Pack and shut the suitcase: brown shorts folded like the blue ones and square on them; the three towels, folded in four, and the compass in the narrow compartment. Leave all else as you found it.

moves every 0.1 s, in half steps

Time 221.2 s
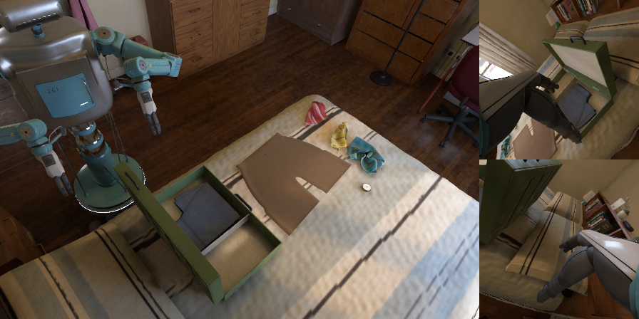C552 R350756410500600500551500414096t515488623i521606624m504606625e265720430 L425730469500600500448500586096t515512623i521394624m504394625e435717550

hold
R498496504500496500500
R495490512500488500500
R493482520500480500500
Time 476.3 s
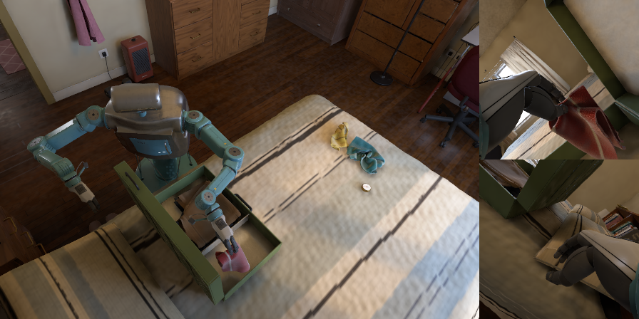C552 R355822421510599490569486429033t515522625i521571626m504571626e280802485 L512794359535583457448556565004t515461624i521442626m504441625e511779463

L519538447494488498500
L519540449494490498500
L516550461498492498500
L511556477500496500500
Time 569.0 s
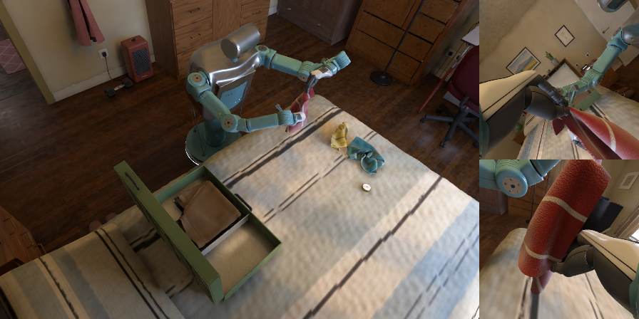C552 R597792544501589546594483530000t514541625i521553626m505545624e511782525 L603743552459586470569550551000t516466626i522452625m503452624e618764619

hold
hold
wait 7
R494496494500504498500 L502500500500494500500
R489492487498508496500 L504502500500488498500
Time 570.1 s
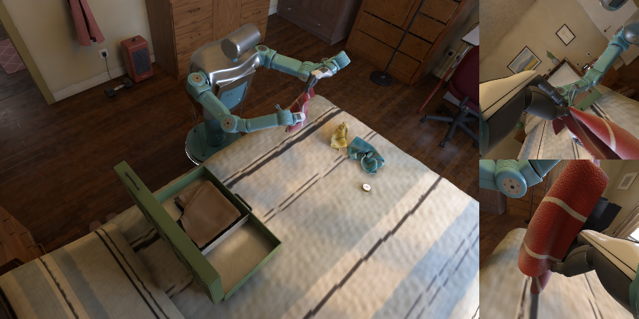C552 R597791543502589546594483529000t514541625i521553626m505545624e510783525 L603743552460586470569550553000t516466626i522452625m503452624e618764620

R483488481494514496500 L506504500500482498500
R481486477494518494500 L506504498500478500500
R481484475494520492500 L508504498500474500500e514514531
R479484475494518494500 L508504498500474500500
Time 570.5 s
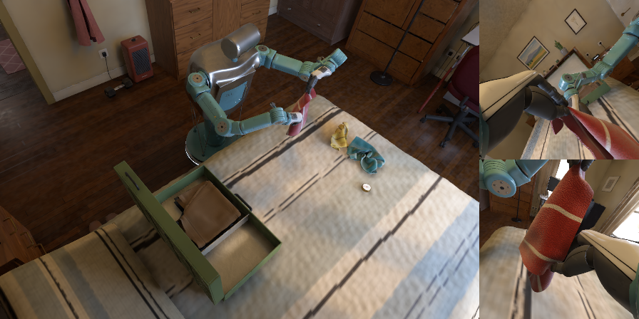C552 R593788538512590541596479518000t514541625i521553626m505545624e503785520 L604743552466587464560550563000t515466626i522452625m503452624e621767625

R479484475494518494500 L510504498500476500500
R479484475494520494500 L508504498500476500500
R481482475492520494500 L508506496500474500500
R481480477492518494500 L506506496500474500500
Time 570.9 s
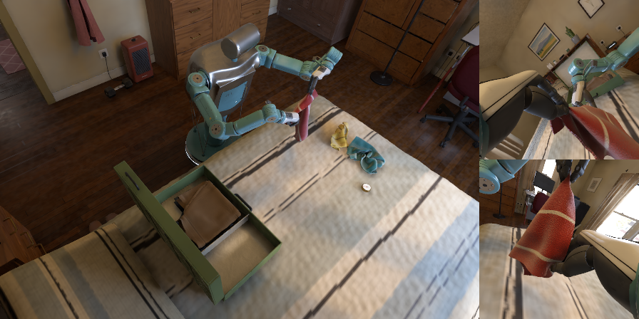C552 R589785533522591534597475505000t514541625i521553626m505545624e496787516 L607744551473587458547549573000t515464625i521457623m503450625e623770630

R483480479492518494500 L506508496500476498500
R483482479492520496500 L506508496500476498500
R483482479492520496500 L506506496500474500500
R483480477492520496500 L506506496500474500500
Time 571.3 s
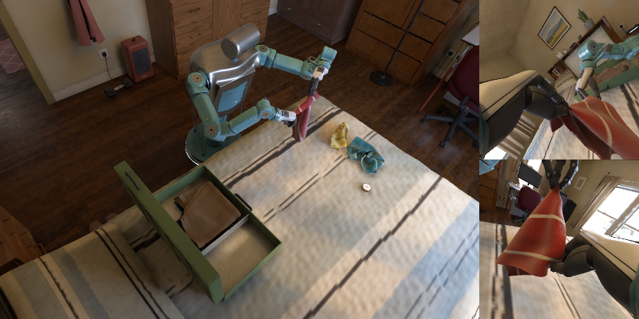C552 R586780527530592524595471491000t515541625i521553626m505545624e491787513 L608746550483587454531549581000t515464625i521457623m503450625e624772634

R483480477492520496500 L504508494502476500500
R483480479492520496500 L504510494502476500500
R485480481490520496500 L504510494500474500500
R487478481490520496500 L504510492500474500500
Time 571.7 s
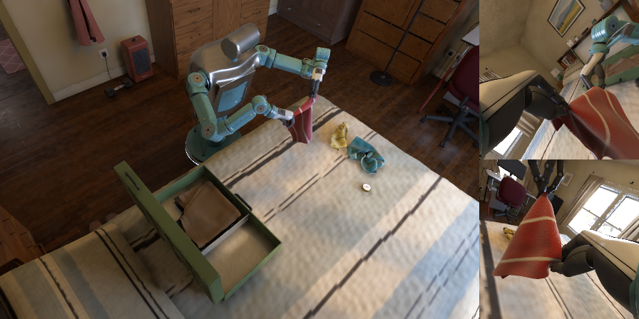C552 R583776523536592515592467481000t515541625i521553626m505545624e487785511 L610748549491588453518548586000t514464625i521457623m503449625e625773637

R487476481490520498500 L502510492500474500500
R487476481492520498500 L502510492500476500500
R487478481492520498500 L502510492500476500500
R487478481490520498500 L502510492500474500500
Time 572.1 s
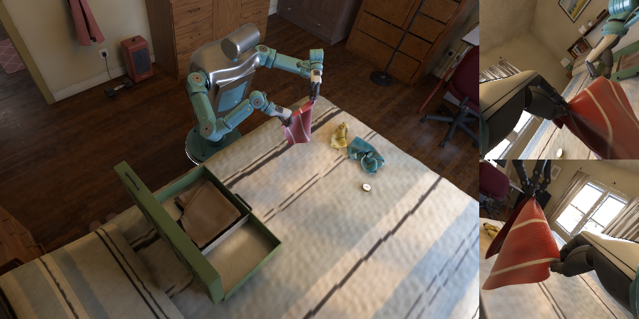C552 R580771518539592502587463468000t515541625i521553626m505545624e485783510 L611750547500588452499548588000t514463625i521457623m503449625e625773638

R487476481490520498500 L502510492502474500500
R489476483490520498500 L502512492502474500500
R489478483490520498500 L500512490500476498500
R491476484490520498500 L499514488500476498500
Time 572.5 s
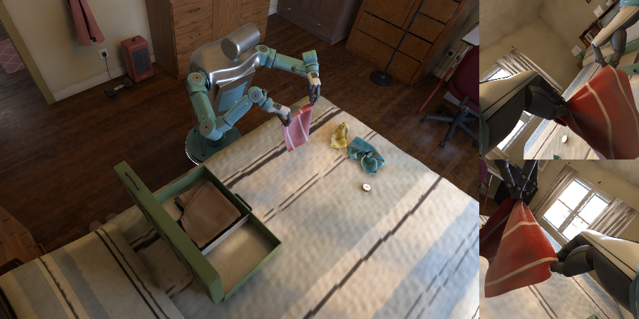C552 R577766514541591489581459458000t515541625i521554626m505545624e485779509 L611753545510588453483548586000t514463625i521457623m503449626e625772637

R491474484492522500500e504472496 L499514488502474500500
R493474486492522500500 L499514488500474500500
R493474486490522500500 L499514488500474500500
R493476488490520500500 L499512488500476500500
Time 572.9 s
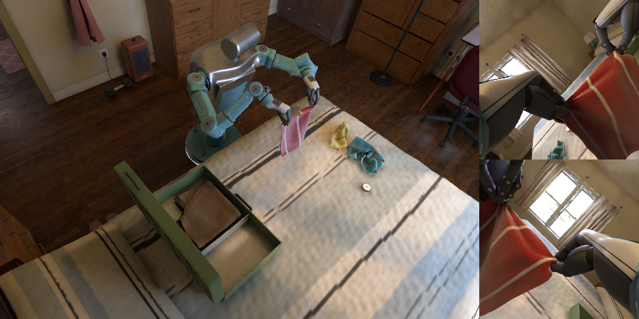C552 R576761511539590478574456450000t515541625i521554626m505545624e487774509 L611756542517588456469547582000t514463625i521457623m503449626e624772632

R493478488492516500500 L498510490502480500500
R494484492494512500500 L500508492502484500500e497490488
R496490494 L500504496500490500500
R498498498
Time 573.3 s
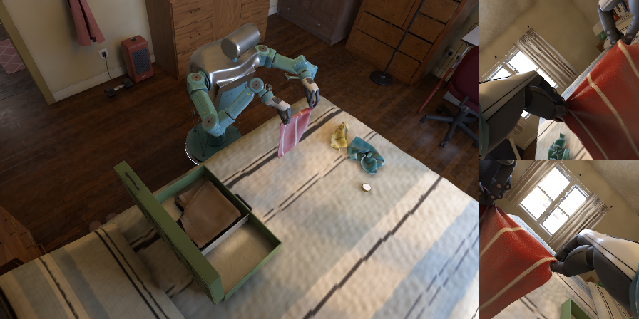C552 R575758509537588471570453445000t515541625i521554626m505545624e488771509 L611757541522588458459547578000t514463625i521457623m503449626e623771629

R498500498500502500500 L500502500
hold
R500500500
hold
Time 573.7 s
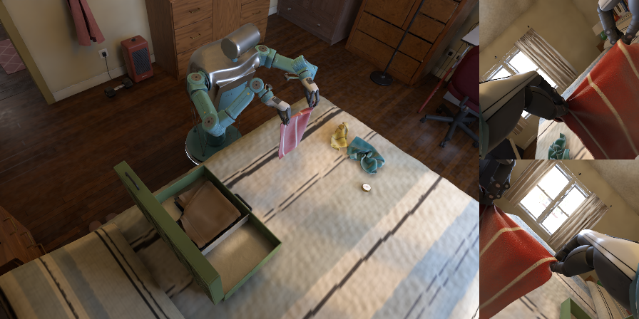C552 R575758508536588471569453445000t515541625i521554626m505545624e488771509 L611758541522588458459547578000t514463625i521457623m503449626e623771629

R500500500
hold
hold
hold
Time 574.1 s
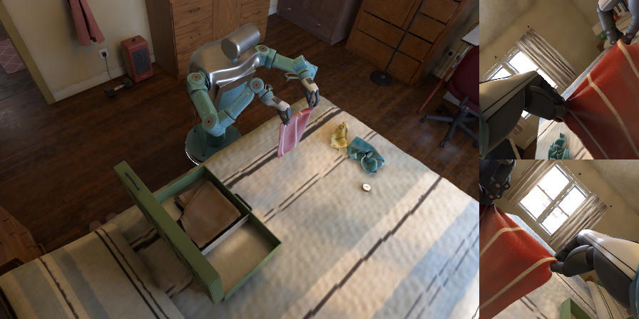C552 R575758508536588471569453445000t515541625i521554626m505545624e488771509 L611758541522588458459547578000t514463625i521457623m503449626e623771629

hold
hold
hold
hold
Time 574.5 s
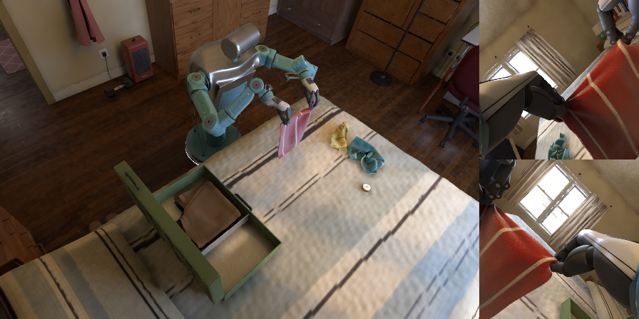C552 R575758508536588471569453445000t515541625i521554626m505545624e488771509 L611758541522588458459547578000t514463625i521457623m503449626e623771629

hold
hold
hold
hold
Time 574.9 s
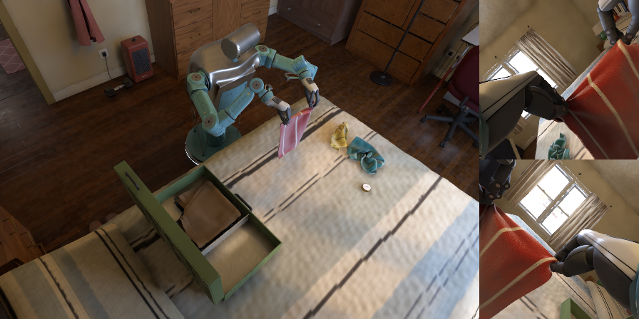C552 R575758508536588471569453445000t515541625i521554626m505545624e488771509 L611758541522588458459547578000t514463625i521457623m503449626e623771629

hold
hold
hold
hold
